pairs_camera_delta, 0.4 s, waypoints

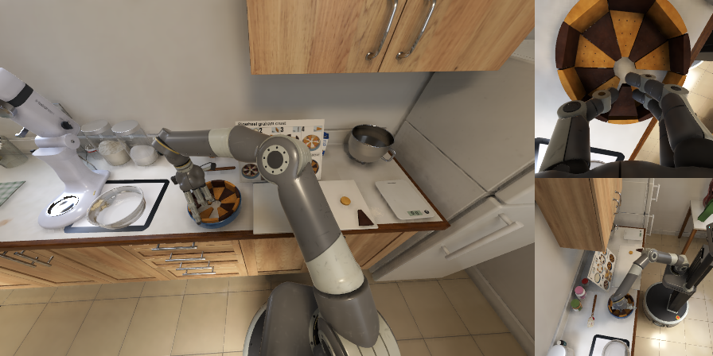R -272 84 768, 14 70 70, 35 63 -69, 22, tips 0 -21 175, 30 10 175, 0 24 178, -30 118 162. Base. Head 11 47. Camera 694, 0 -68 -73

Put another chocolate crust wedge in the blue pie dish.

position x=-5 y=+19 z=+17 grip=-15 thumb thumb_x=+0 thumb_y=+8 thumb_z=-3 index index_x=+0 index_y=+1 index_z=+0 middle middle_x=+0 middle_y=-15 middle_z=-5 ring ring_x=+0 ring_y=+0 ring_z=+0 | base forward=+0 left=+0 turn_left=+0.0 | head pan=-0.1 tilt=+0.0
